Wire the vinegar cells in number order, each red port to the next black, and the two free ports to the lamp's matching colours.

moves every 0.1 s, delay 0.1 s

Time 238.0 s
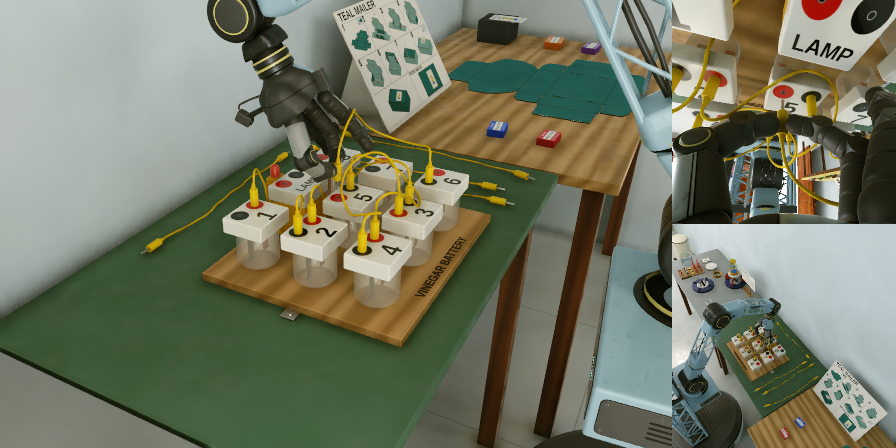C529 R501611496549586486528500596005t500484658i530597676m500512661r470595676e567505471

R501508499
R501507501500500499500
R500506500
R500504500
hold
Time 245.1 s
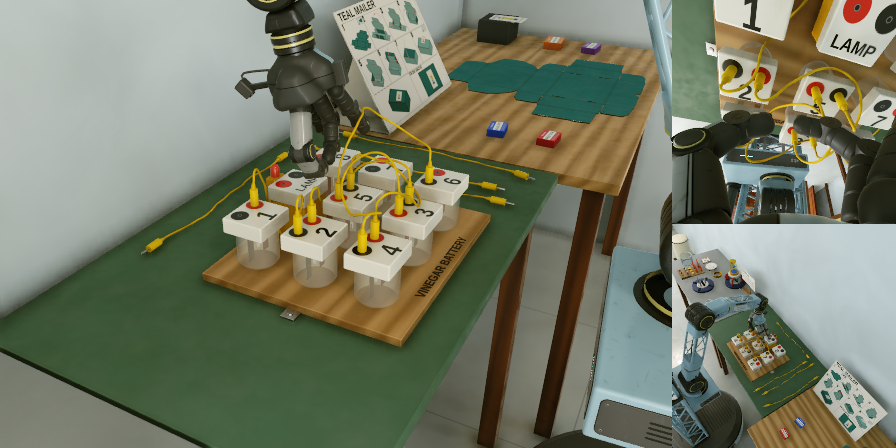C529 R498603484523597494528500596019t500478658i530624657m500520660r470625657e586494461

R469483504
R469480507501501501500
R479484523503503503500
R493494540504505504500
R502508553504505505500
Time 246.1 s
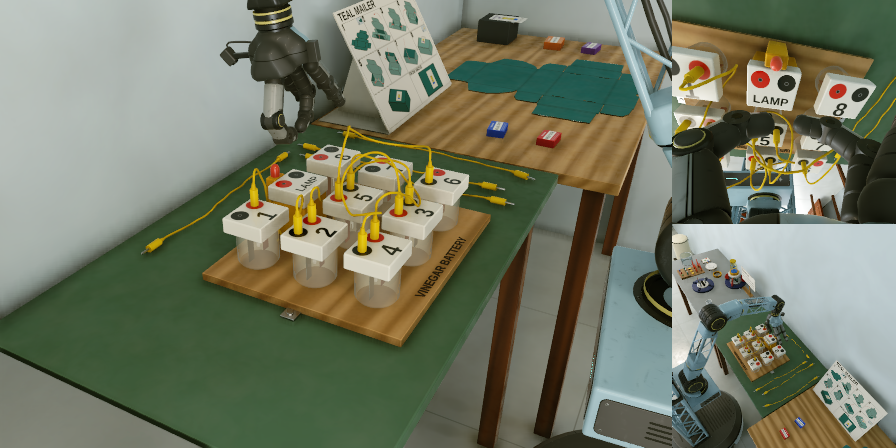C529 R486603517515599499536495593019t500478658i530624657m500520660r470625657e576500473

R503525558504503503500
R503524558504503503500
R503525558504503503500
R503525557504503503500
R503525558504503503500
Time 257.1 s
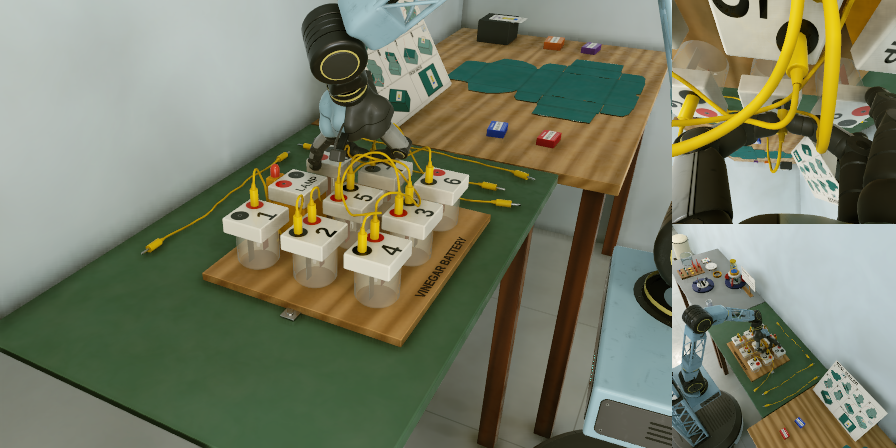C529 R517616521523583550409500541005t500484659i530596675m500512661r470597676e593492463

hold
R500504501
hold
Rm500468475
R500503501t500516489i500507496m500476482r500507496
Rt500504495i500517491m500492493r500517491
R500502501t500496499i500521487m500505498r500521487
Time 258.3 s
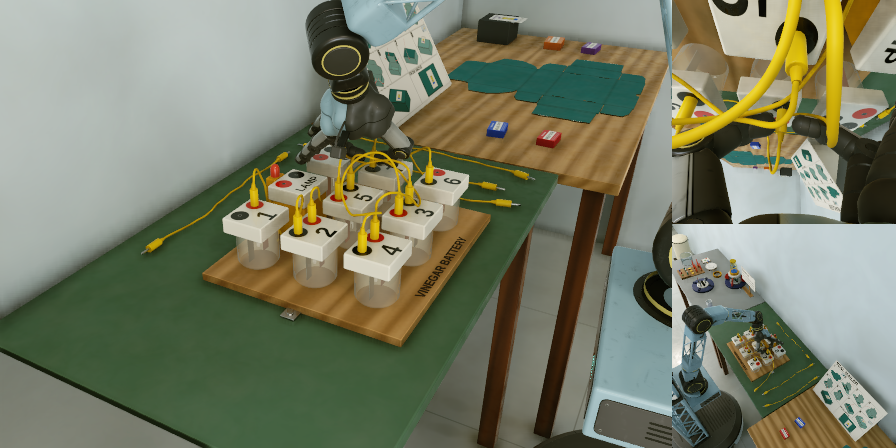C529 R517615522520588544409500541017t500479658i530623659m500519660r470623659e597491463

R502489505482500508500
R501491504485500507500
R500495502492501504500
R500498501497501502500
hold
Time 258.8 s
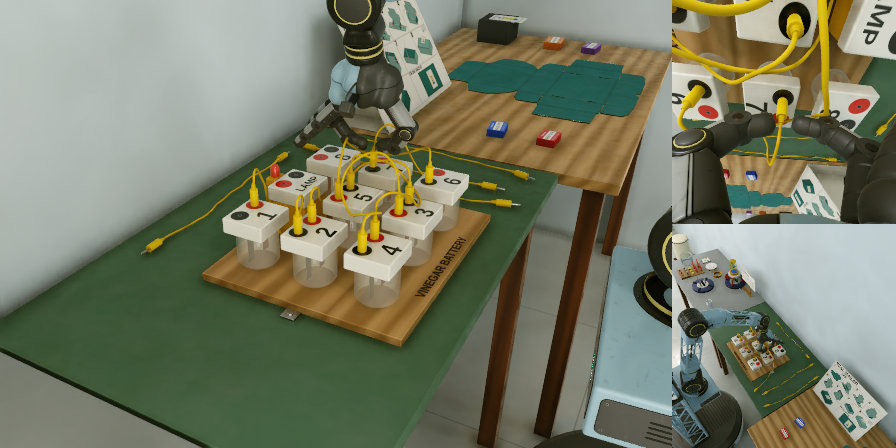C529 R518612523510597523409500541016t500479658i530624657m500518660r470624657e602490463

hold
R501501500t500502500m500499500
R501501501t500505500m500495500
hold
Rt500504500m500495500
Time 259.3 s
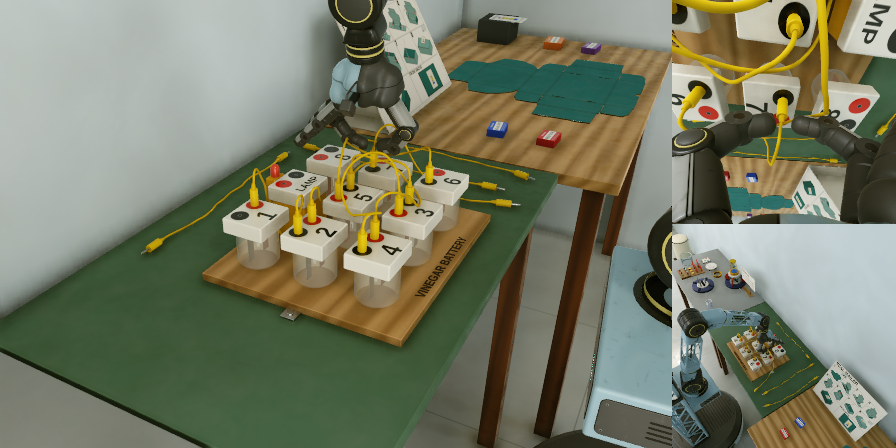C529 R518612523510597522409500542012t500481658i530624657m500516660r470624657e602489464

Rt500504500m500495500
Rm500495500
Rt500504500m500495500
R500501500t500504500m500495500
R500504500t500504500m500501500
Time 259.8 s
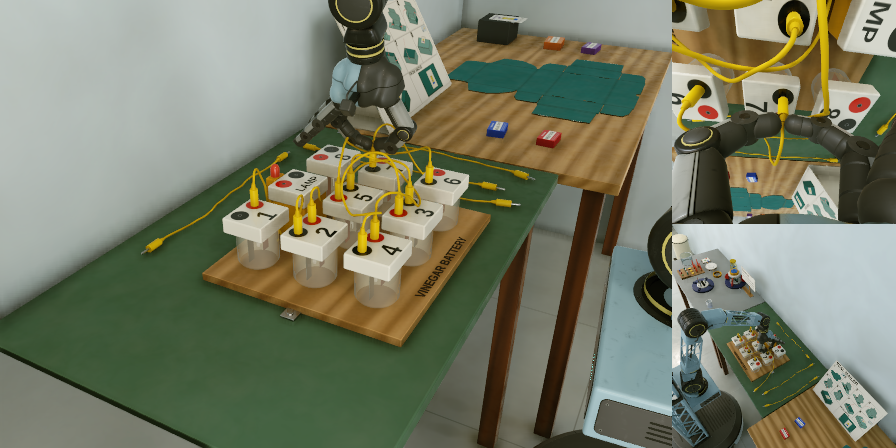C529 R518612523510597522409500542001t500486658i530624657m500510660r470624657e602489464

R501507500t500503498m500494497
R501509500t500503498i500498502r500497503
R501511500i500497503m500491496r500495505
R501514501t500503499i500496503r500494505
R501515501t500504499i500496503m500490497r500497502
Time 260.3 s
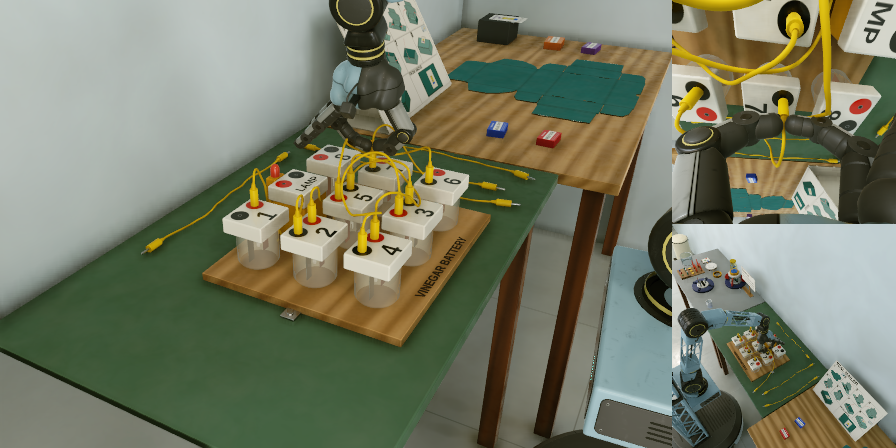C529 R518613523509597522409499542001t500486656i530622659m500511659r470621660e602490464

R501513501t500505499i500497502m500490497r500498501
Rt500506499i500494504m500489497r500496503
hold
Ri500495504m500488496r500495504
Rt500507498
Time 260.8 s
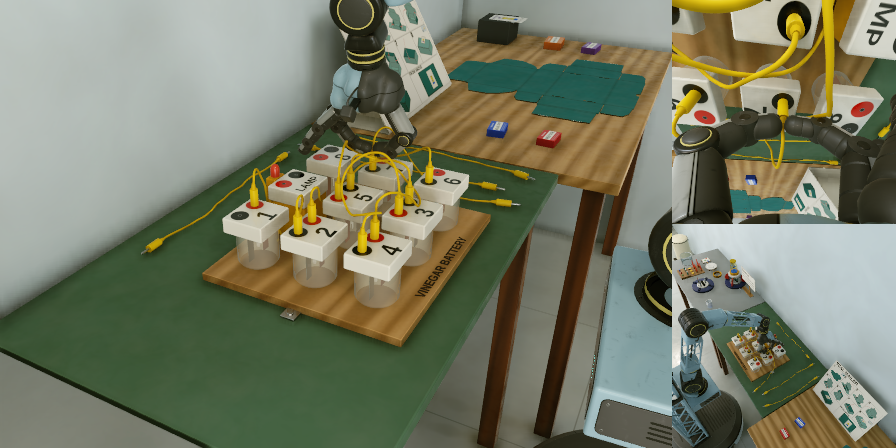C529 R518614523509597522409499542002t500486656i530615664m500511658r470615665e602490464

R501509501t500503499i500501500m500493497r500501499
R501507501t500497501i500507495m500502500r500507494
R501505501t500492502i500510492m500509502r500511491
R501503501t500492503i500509493m500510503
R501501501t500491504m500511504
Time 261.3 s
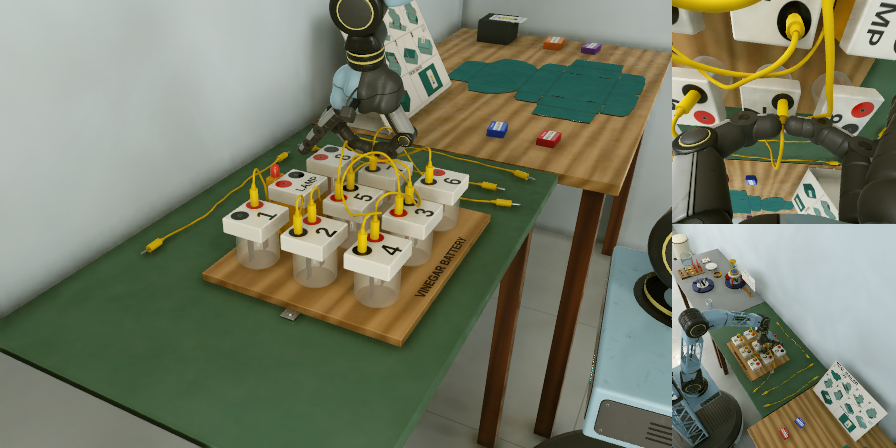C529 R518614523510597522409500542008t500483655i530621660m500514658r470621660e601490464

R500498500t500495502m500505501
R500495499t500498500m500501500
R500494498
R500488497t500501500
R502480494
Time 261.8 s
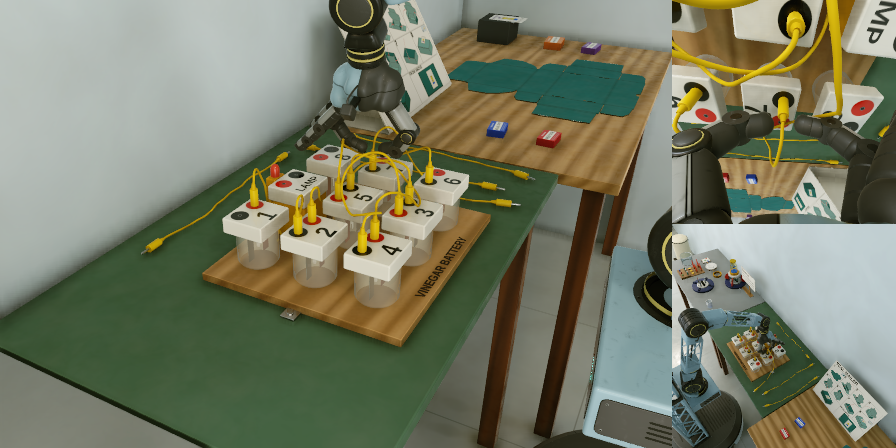C529 R518613523510597522409500542021t500477658i530623658m500521660r470624657e602490464

R511473490
R522470487500498500500
R530472492498491501500
R533477500496483502500
R531487507495478503500
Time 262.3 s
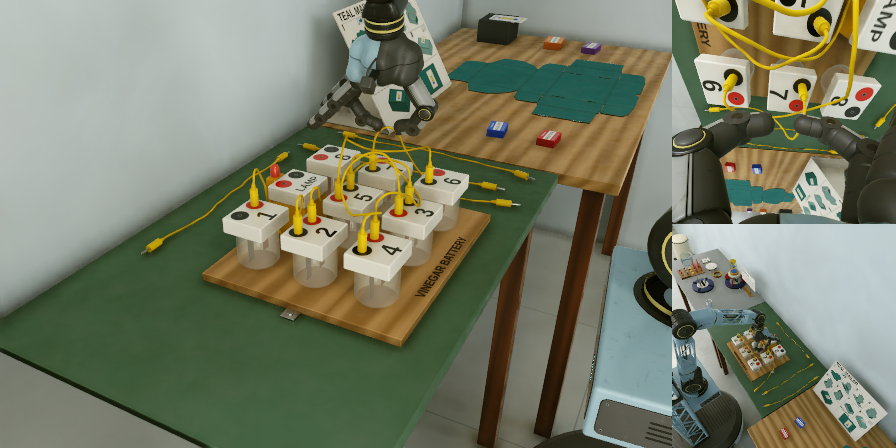C529 R527599519507598521406499534019t500478658i530623658m500520660r470624657e618486451

R529497508494477503500
R527502510494476502500
R528503511494475501500
R529504510494474501500
R530504510494474501500
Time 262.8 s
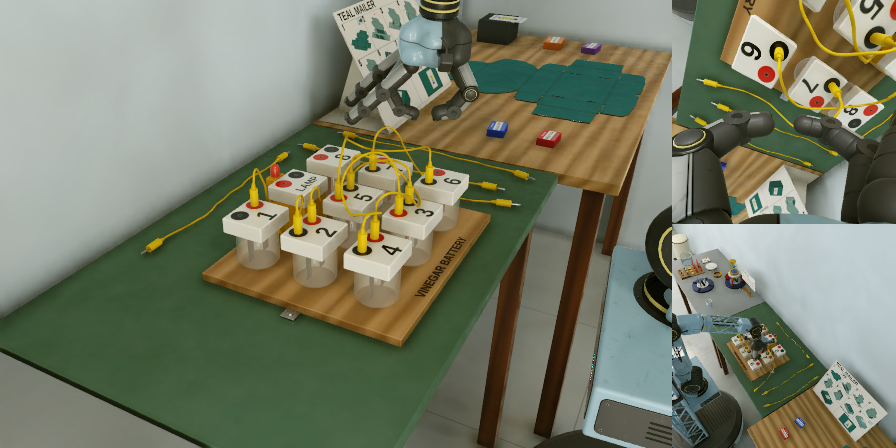C529 R542598523495599511401496490019t500478658i530623658m500520660r470624657e626486444

R530504511495474500500
R530504511496473500500
R531504511496472500500
R532504511496472500500
R532504512497471499500
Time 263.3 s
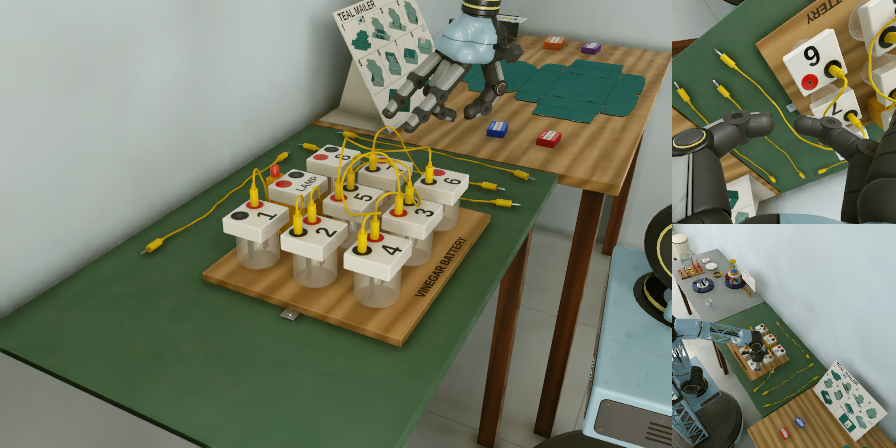C529 R558600528491600499417492444019t500478658i530623658m500520660r470624657e628486445

R533506512497470499500
R535508512498469500500
R535514512498469500500
R532529511498472499500
R525545509499477499500
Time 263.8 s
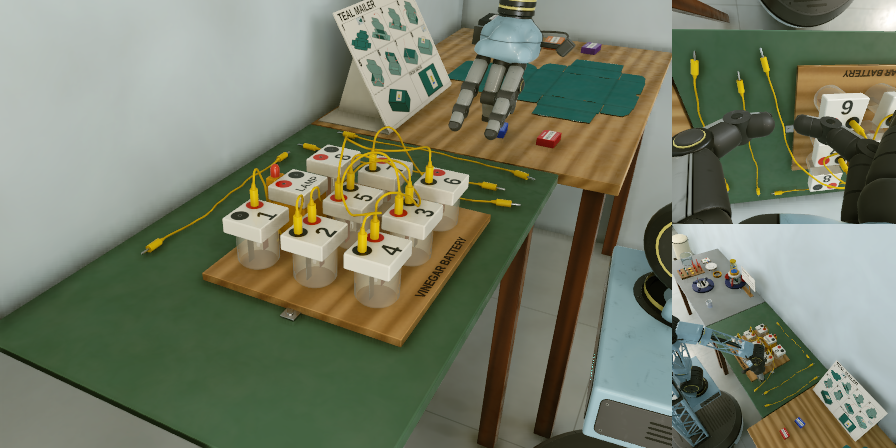C529 R576605534494599490459488410019t500478658i530623658m500520660r470624657e626486450

R514554505500487499500
R505553501
R500544499
R500530500
R500514499
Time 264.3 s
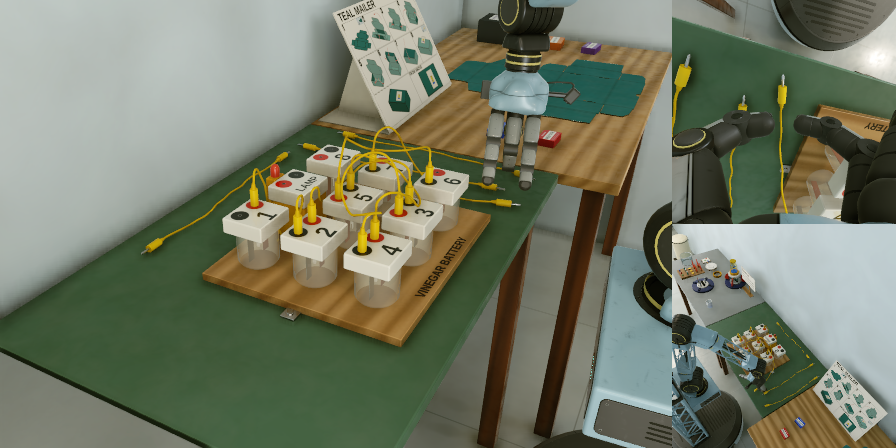C529 R581630536497599488474488404019t500478658i530623658m500520660r470624657e617487463

R499504499500500500500
hold
hold
R500509500
R500518498
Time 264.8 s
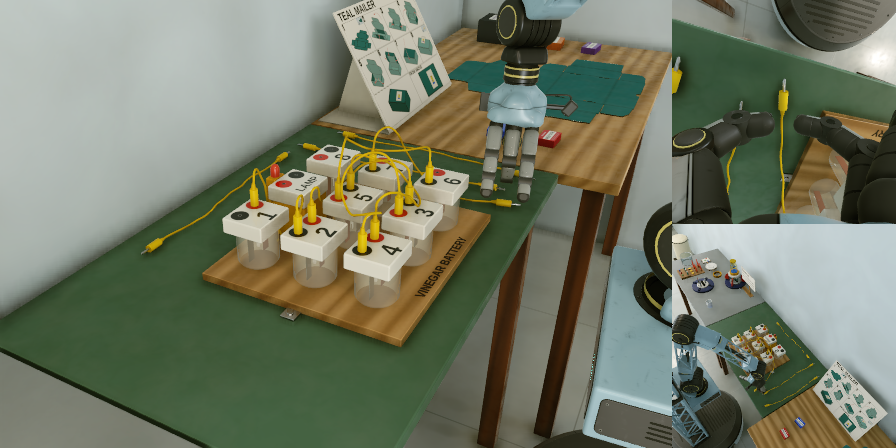C529 R581632536497599488474488404019t500478658i530623658m500520660r470624657e616488464

R499525497500501500500e486504513
R499525497
R499522498
R500516498
R500508499
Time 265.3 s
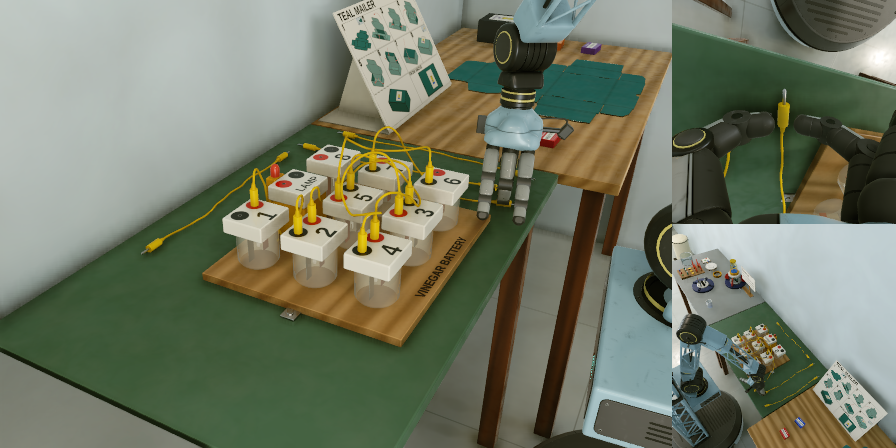C529 R581644535497599488473488405019t500478658i530623658m500520660r470624657e610490471

hold
hold
Rt500499501
hold
Rt500500501m500498500
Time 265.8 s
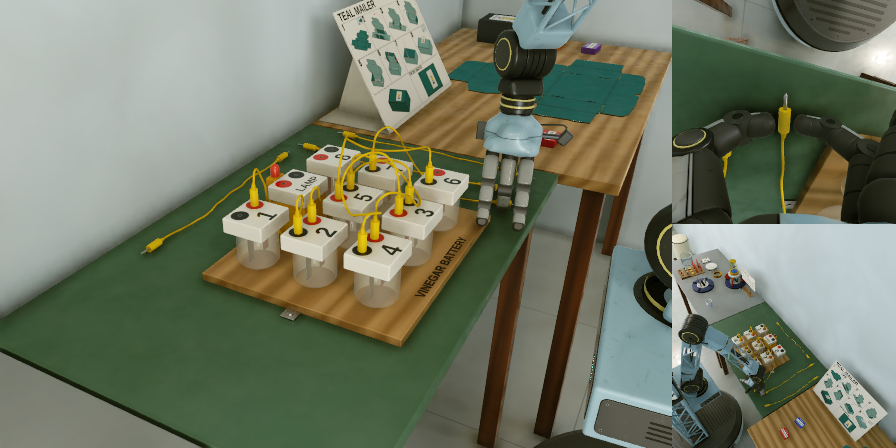C529 R581645535497599489473488405019t500479657i530623658m500520660r470624657e610490471

Rt500504501m500495500
Rm500495500
Rm500495500
Rt500503500m500495500
Rt500503500m500495500
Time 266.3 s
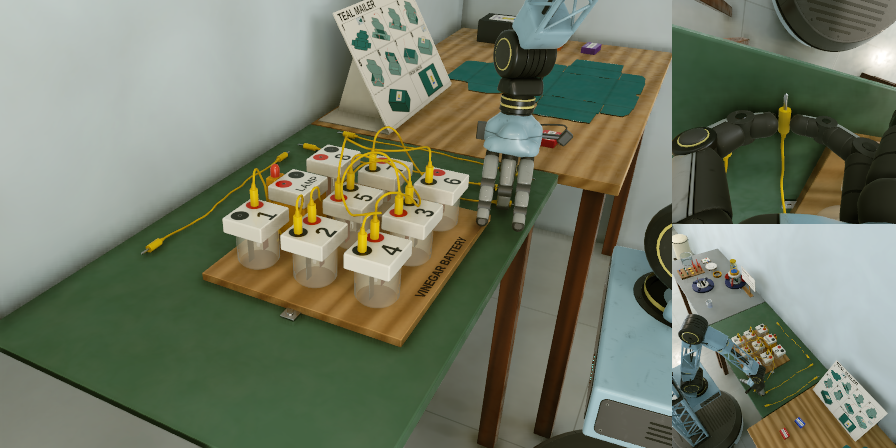C529 R581645535497599489473488405010t500482658i530623658m500515660r470624657e610490471

Rt500503500m500500499
Rt500500499i500501499m500497498
Rt500501499i500499501m500495497r500496504
R500499499i500497502m500493497r500493506
R500495500i500497503m500494498
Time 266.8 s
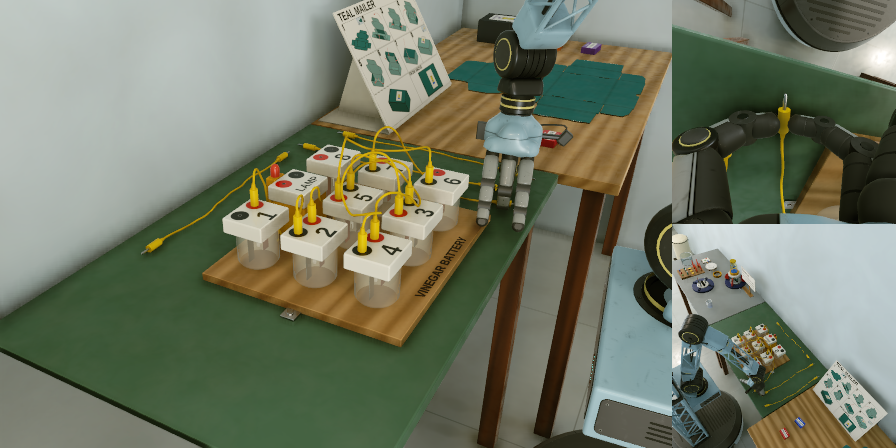C529 R581645535497599488473488405007t500483657i530622659m500513660r470623658e610490471

R500485501t500502499i500497502r500496503
R500473503t500503499i500495504r500496503
R500456502t500504498m500495498r500495503
R500444501t500505498i500494505m500494497r500494504
R500437500i500494504m500493497r500494504
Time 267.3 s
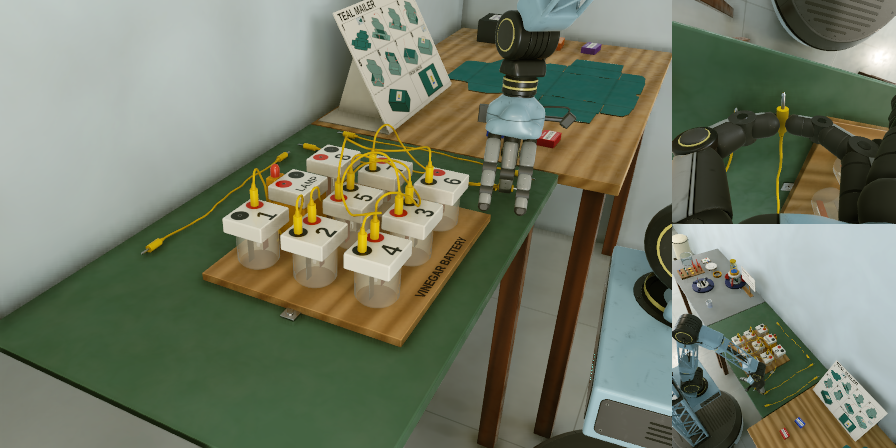C529 R581631535497599489473488405005t500483658i530616664m500512660r470614665e618487460

R496437501500503500500t500506497i500496503m500492496r500494504
R483444505500514500500m500491496r500494504
R469454508501525501500t500507497i500496502m500490495r500494504
R459472510501531501500t500507496m500489494r500495503
R456486510502533501500t500508496i500496503m500488494r500495503
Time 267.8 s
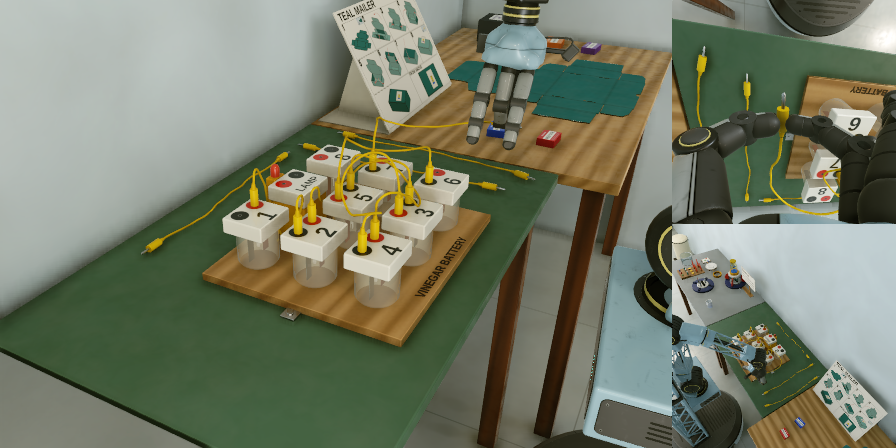C529 R572603538493599492451490414005t500484658i530609669m500512660r470606671e625486451

R456495511503534501500t500508495i500493504m500487493r500495502
R459495510504533502500t500509495r500495503
R461495508505531503500i500496502m500486492r500495503
R463497508507529503500i500496502r500495502
R465497507508527503500i500495502
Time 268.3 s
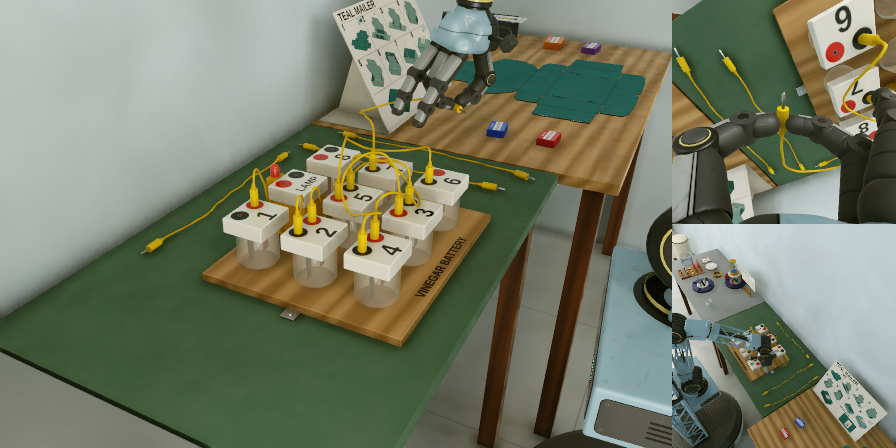C529 R551600543490599503411492455005t500484658i530602673m500512660r470599675e620486454

R468497507509525502500
R469497506510523501500i500496502r500499501
R471497506510522500500
R472497506510522500500i500498501
R472498506511521500500
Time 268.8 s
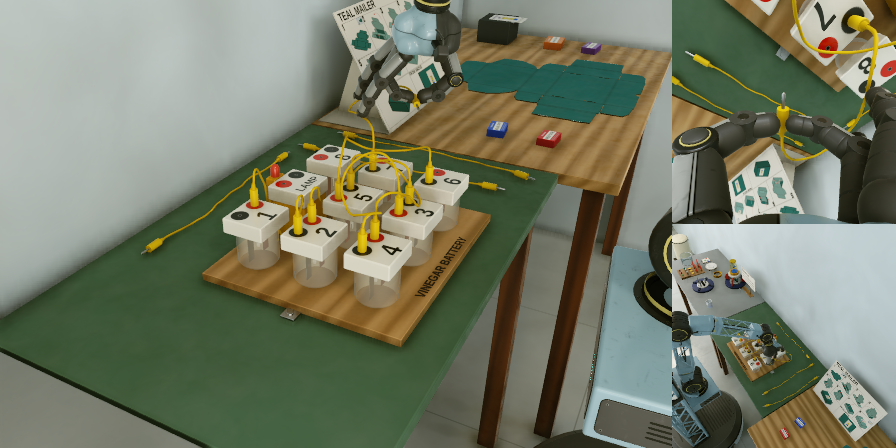C529 R535598547494597524400495497005t500484658i530596676m500512660r470595676e614487456

R472501505511521498500
R472501505511521497500
R472505506511521497500
R474519506511520496500
R475537506509519495500
